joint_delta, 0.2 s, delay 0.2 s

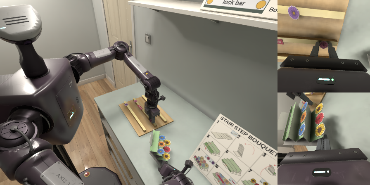R joints 69 35 -99 62 -44 51 68, 526 -79 48, -19 84 -51, 77 -19 -61, 0. L joints 95 40 -119 93 -64 2 -12, 492 219 44, 0 0 -100, 44 -90 0, 28. Torso joints 785. Base. Camera 416 -489 787, 0 81 -59, 100 -3 -4

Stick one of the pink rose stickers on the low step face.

R499499499498501501499499 L559465529518447541458498 T501 B500500500
